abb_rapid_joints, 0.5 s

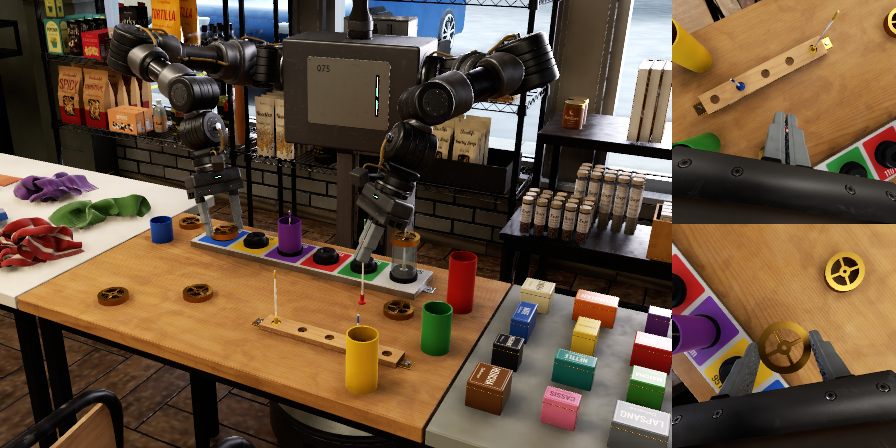R joints 105 29 -112 108 -52 0 112, 550 -119 92, 20 31 -93, 84 -54 0, 58. L joints 111 34 -120 87 -48 14 103, 664 232 140, 30 -30 -91, -72 -70 -1, 1. Torso joints 658. Base. Camera 1736 604 669, -86 -34 -38, -37 93 1
T_ROB_R: MoveAbsJ [105.1,28.6,-111.6,108.0,-52.2,0.0,112.2], vmax, fine, tool0;
T_ROB_R: g_MoveTo 57.9;
T_ROB_L: MoveAbsJ [111.3,33.6,-119.9,86.6,-47.6,14.1,102.6], vmax, fine, tool0;
T_ROB_L: g_MoveTo 1.4;
Set_torso [657.9];
Set_base [0.0,0.0,0.0];

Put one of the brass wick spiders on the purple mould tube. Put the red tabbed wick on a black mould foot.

T_ROB_R: MoveAbsJ [110.5,18.7,-106.4,117.2,-53.6,1.6,121.5], vmax, fine, tool0;
T_ROB_R: g_MoveTo 51.9;
T_ROB_L: MoveAbsJ [114.6,34.1,-116.2,108.3,-47.4,9.6,106.2], vmax, fine, tool0;
T_ROB_L: g_MoveTo 0.0;
Set_base [-0.1,0.0,0.0];
